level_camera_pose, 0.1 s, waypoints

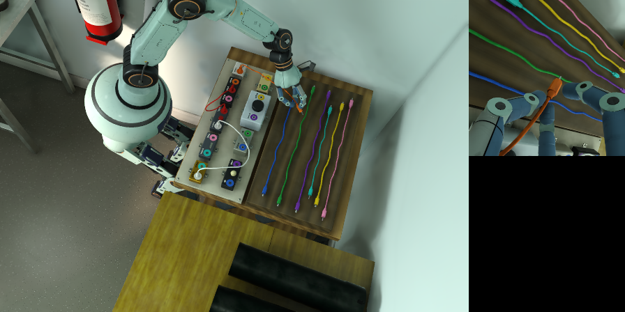R 310 1264 815, 37 84 -40, -37 -26 -89, 16, tips 0 -10 147, 25 15 147, -7 4 146. Base. Camera 2196, 7 90 43, 100 -8 0
R578816454537584460463474411016t500500500i500500500m500500500 B500500500

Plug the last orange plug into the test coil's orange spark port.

R576816455536584460463474411013i495497500m499500501 B499500500
